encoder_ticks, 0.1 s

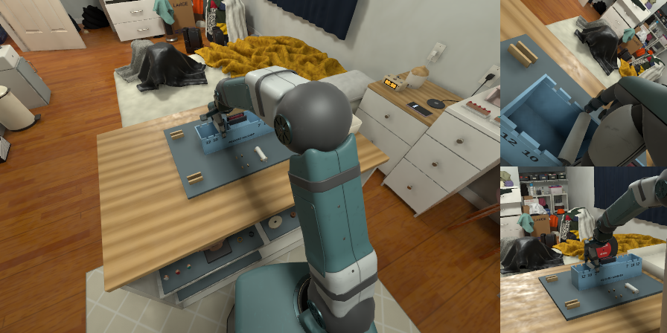R joints -23 28 91 23 -2, 640 265 97, 2 -1 -100, 91 42 1, 61, tips 15 -4 124, 16 99 125, 7 44 67. Torso joints 476. Base. Camera 16 170 628, 62 -3 -78, -4 -100 0
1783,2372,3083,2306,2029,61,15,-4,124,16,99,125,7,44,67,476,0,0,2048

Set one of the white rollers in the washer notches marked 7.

1783,2372,3084,2306,2029,46,15,1,125,16,94,126,7,44,66,476,0,0,2048
